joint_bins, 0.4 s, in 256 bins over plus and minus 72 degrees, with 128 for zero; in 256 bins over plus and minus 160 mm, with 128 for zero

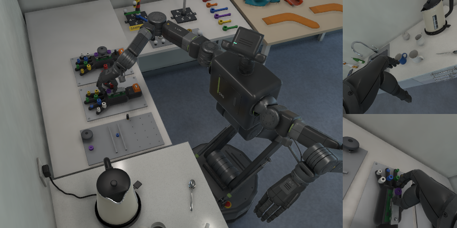R joints 98 77 -91 112 57 -78 71, 480 -423 937, -1 0 -100, 84 -54 -1, 35, tips 17 20 125, 24 71 125, 7 71 125, -10 40 66, -21 39 59. L joints 33 105 11 95 105 -91 8, 352 503 1199, 0 0 -100, -100 0 0, 96, tips 15 12 123, 21 -106 124, 4 -106 125, -13 -107 122, -28 -104 102. Torso joints 242. Base. Camera 914 704 2250, -37 -50 -78, -83 55 4

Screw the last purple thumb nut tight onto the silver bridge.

135 122 127 122 137 132 111 86 128 129 128 128 128 128 128 128 128 128 128 128 128 128 128 128 128 128 128 128 128 128 255 128 128 128 128 128 128 128 128 128 128 128 128 128 128 128 127 128 128 128
